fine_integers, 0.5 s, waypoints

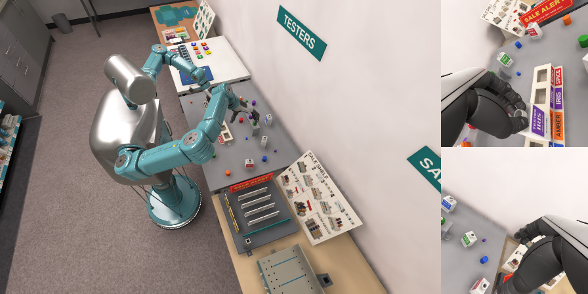R 540 6 354, 0 0 -100, 100 0 0, 96, tips 15 -12 123, 21 106 124, 4 106 125. L 403 308 161, 0 0 -100, -80 61 0, 9, tips 15 -34 124, 24 -57 125, 7 -60 125. Base. Camera 380 -660 1114, 3 56 -83, 100 -9 -2
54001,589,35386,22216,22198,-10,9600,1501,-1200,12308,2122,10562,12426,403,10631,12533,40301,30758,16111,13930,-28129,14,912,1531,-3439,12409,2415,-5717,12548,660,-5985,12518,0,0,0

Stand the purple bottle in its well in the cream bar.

54005,581,35373,22222,22205,-11,9600,1500,-1198,12309,2123,10560,12426,403,10630,12534,45811,23292,13591,11788,-29108,103,0,1712,-5057,11839,2211,-4848,12241,609,-5089,12114,0,-1,0
